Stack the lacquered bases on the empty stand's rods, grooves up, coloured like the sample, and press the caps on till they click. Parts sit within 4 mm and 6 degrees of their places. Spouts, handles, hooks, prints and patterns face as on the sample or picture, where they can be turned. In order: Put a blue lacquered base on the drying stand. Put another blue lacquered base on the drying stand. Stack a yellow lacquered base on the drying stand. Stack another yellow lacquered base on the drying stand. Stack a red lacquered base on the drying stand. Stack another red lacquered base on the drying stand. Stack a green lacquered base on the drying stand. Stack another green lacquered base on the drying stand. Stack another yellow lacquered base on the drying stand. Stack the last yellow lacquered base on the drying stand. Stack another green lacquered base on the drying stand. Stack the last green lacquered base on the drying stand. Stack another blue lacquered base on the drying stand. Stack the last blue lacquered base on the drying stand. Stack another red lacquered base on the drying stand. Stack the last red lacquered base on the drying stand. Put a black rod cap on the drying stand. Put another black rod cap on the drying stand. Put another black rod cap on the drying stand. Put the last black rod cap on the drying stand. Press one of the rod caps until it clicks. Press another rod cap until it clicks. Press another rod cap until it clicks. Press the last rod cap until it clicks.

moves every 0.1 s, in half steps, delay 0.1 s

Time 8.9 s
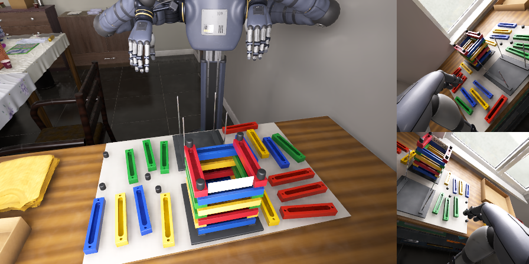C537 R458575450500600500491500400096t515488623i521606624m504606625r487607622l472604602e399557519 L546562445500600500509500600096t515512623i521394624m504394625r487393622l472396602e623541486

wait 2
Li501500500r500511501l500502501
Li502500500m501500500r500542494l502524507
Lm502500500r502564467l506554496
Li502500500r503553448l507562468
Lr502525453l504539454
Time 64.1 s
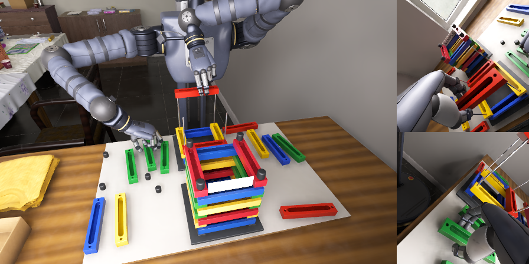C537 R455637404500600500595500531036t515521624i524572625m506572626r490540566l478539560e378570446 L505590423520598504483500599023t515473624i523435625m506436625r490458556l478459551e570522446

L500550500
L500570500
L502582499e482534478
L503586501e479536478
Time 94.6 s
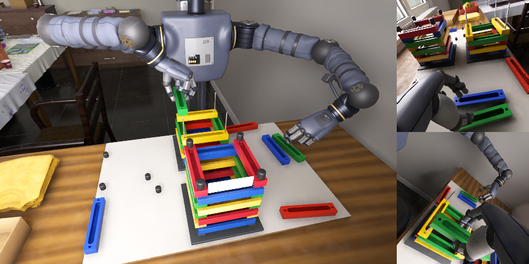C537 R487586405500600500598500519022t515527624i524565625m506564626r490542556l478542551e394544432 L586624397482591537590501543036t515479624i524428626m507428626r490460566l479461559e622573464

L525546494499510498500
L509526499
hold
hold
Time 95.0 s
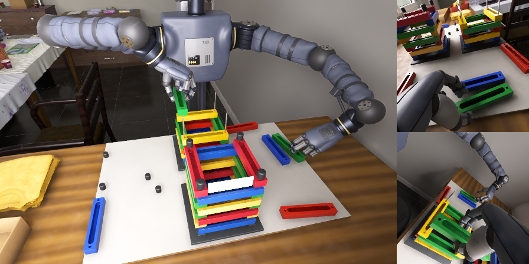C537 R487585405500600500598500519022t515527624i524565625m506564626r490542556l478542551e394544432 L589630396484591537592500539036t515479624i524428626m507428626r490460566l479461559e620576461

hold
L500500500
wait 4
R500504500500498500500t502525492m500488495r500501500 L497504499
R498510501497496499500 L494508499
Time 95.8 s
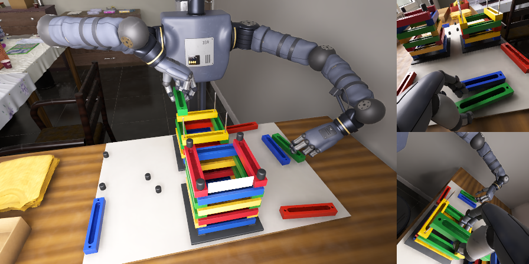C537 R487585405500600500598500519022t515527624i524565625m506564626r490542556l478542551e394544432 L589630396484592537592500539036t515479624i524428626m507428626r490460566l479461559e620576462

R498516501 L496518500
R498522501e498502501 L498526501500502500500
R500530500e499506498 L500528500
R500540500e498514497 L500524500
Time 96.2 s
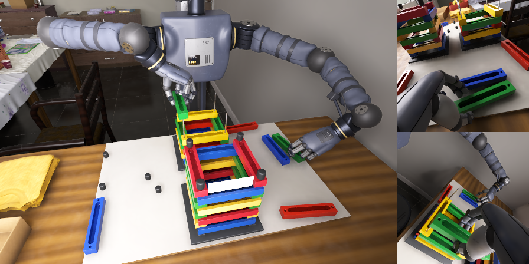C537 R487590405500600499598500521022t515527624i524565625m506564626r490543556l478542551e393545432 L589635396485591537592500538036t515479624i524428626m507428626r490460566l479461559e619578461

R500562500e497522495 L500514500
R500574500e499524494
R500566500
R500544500
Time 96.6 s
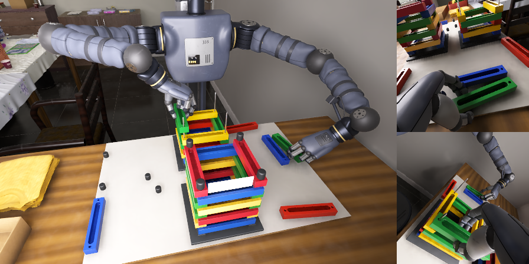C537 R487603405500600499598500521022t515527624i524565625m506564626r490543556l478542551e393549431 L589637396485592537593500538036t515479624i524428626m507428625r490460566l479461559e619579460

R500522500 Lm499499500
hold
hold
hold
hold
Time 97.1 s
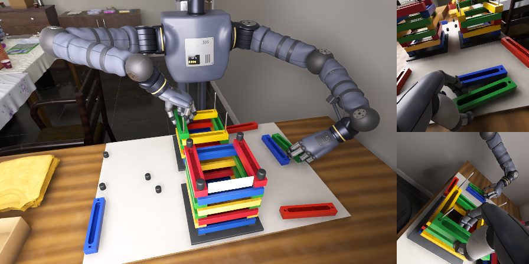C537 R487607405500600499598500521022t515527624i524565625m506564626r490543556l478542551e393551431 L589637396485592537593500538036t515479624i524428626m506428625r490460566l479461559e619579460

Rt501519494i498490497m500491496 Lt500496500i499506499m500503500
R500500500503500501500t500507499i499497499m500497499 Lt500488500i499514499m500511500
Rt500499500i500501500m500501500 Lt500488500
R502496499t500498500i500502500m500502500 Lt500493500i500502500m500511500
R501474502t500497500i500503500m500503500 Lt501491497i499503498m500499499r500500499
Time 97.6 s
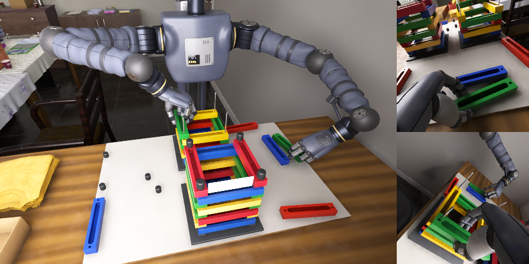C537 R487607405500600500598500521025t515525625i523566626m507566626r490543556l478542551e393551431 L589637396484592537592500538024t515474625i524435626m506435626r490460566l479461559e619579460

R499448498497500499500t500496500i500504500m500504500 Lt502482494i498507497m500503497r500500497l500500498
R488430484494500499500t500493500i500508500m500509500r500500503l500498504e496474512 Lt503475491i498512496m499506496l501500497
R474428467494500499500t500495500m500507500r500499504l500499503 L500496500t503477492m499508496r500500497
R457462447492500498500r500498507l501498506 L497474499t502484495i499512497m499508497r500500497l501499497
